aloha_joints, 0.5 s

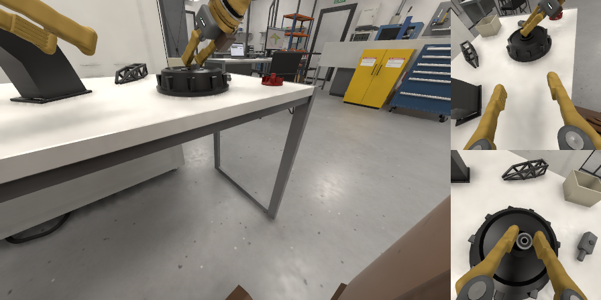R joints -58 117 -126 116 55 39 59, 567 -277 824, 77 19 -61, 24 -97 0, 28. L joints 118 32 63 117 59 18 54, 473 -37 853, 40 -75 -53, -88 -47 0, 76. Torso joints 175. Camera 155 -55 839, 66 -52 -54, -62 -78 1
[2.059, 0.557, 1.094, 2.049, 1.024, 0.313, 0.935, 0.76, -1.015, 2.051, -2.196, 2.023, 0.958, 0.684, 1.036, 0.28, 0.175]

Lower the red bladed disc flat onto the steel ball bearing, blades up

[2.060, 0.557, 1.094, 2.049, 1.025, 0.313, 0.935, 0.76, -1.017, 2.050, -2.196, 2.023, 0.956, 0.683, 1.037, 0.50, 0.175]
